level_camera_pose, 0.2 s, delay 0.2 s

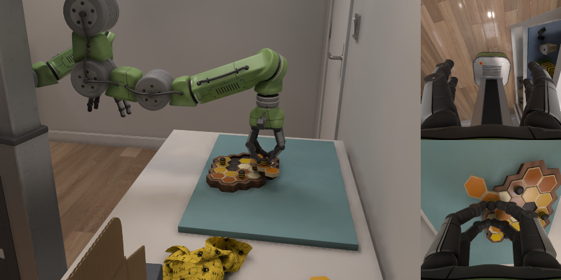R 155 481 1083, 2 100 0, -95 2 30, 12, tips 18 -13 147, 18 15 146, -18 6 143, -18 -6 143. L -375 482 1514, 0 100 0, 91 0 -41, 126, tips 18 74 147, 18 -74 147, -18 -74 147, -18 74 147. Base. Camera 579, 0 37 93, 100 0 0
R539620521502600500405502530012t500500500i500500500m500500500r500500500 L406621628500600500591500459126t500500500i500500500m500500500r500500500 B500500500

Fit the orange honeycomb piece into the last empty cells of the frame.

R525620540501600501432500573000t500510496i500485494m500495498r500505498
